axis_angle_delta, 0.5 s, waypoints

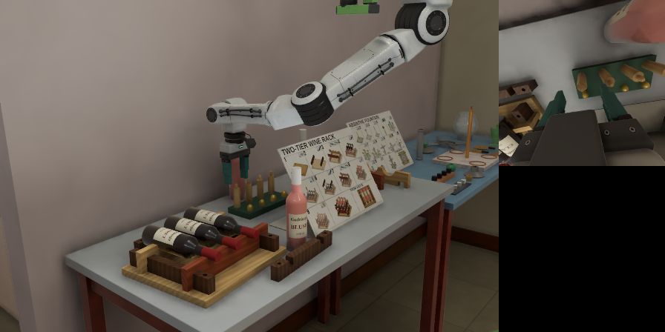R 832 228 123, 0 0 -100, -1 -100 0, 67. Base. Camera -284 1385 619, 65 -71 -27, -74 -67 -3

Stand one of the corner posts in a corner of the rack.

position: -0.1 0.0 -4.9; rotation: 0.48 0.88 0.00 0.5; gripper: 3.9
base: 0.0 0.0 0.0
